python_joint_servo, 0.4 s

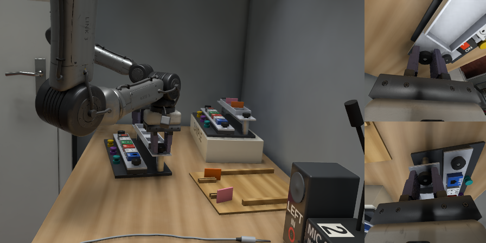R joints -7 -7 -41 99 -10 -98 132, 271 43 81, 0 0 -100, -100 4 0, 26. L joints -8 55 -31 110 41 -72 -33, 290 369 82, 0 0 -100, -94 -35 0, 24. Torso joints 551. Camera -14 -864 362, 35 91 -21, 94 -34 6
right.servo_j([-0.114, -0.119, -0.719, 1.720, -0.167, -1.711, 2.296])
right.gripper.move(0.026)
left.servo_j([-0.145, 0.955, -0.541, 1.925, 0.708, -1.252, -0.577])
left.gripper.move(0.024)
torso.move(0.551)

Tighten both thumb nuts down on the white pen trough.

right.servo_j([-0.112, -0.118, -0.722, 1.720, -0.164, -1.711, 2.290])
right.gripper.move(0.041)
left.servo_j([-0.146, 0.956, -0.541, 1.926, 0.708, -1.253, -0.576])
left.gripper.move(0.039)
